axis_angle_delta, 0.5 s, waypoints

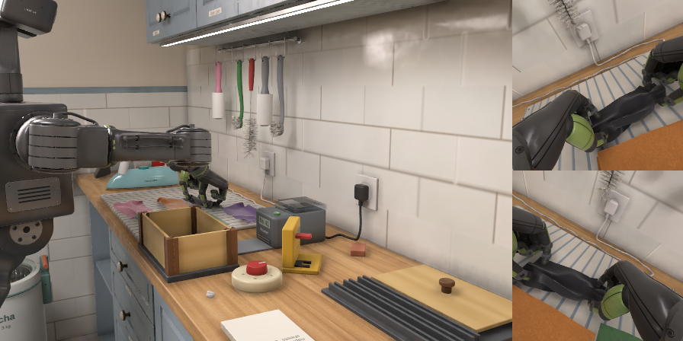R 625 85 29, 7 25 -96, 98 -19 2, 11, tips 15 30 124, 15 67 125, 6 43 71, -10 41 63, -22 39 57. L 648 217 28, -8 -25 -97, -98 20 3, 13, tips 16 -26 123, 16 -65 124, 7 -44 69, -10 -40 61, -21 -39 55. Base. Camera -303 -1184 406, 65 74 -17, 75 -66 -1

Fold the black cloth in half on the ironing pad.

right position: 0.0 -0.1 -0.5; rotation: -0.38 0.87 -0.31 0.4; gripper: 1.2; thumb: 0.0 -0.1 0.0; index: 0.0 0.0 0.0; middle: 0.0 0.0 0.1; ring: 0.0 0.0 0.2; little: 0.1 0.0 0.1
left position: 0.0 0.0 -0.4; rotation: 0.75 0.64 0.15 0.4; gripper: 1.4; thumb: -0.1 -0.1 0.1; index: -0.1 -0.3 0.1; middle: 0.0 0.0 0.3; ring: -0.1 -0.1 0.2; little: -0.1 -0.1 0.2
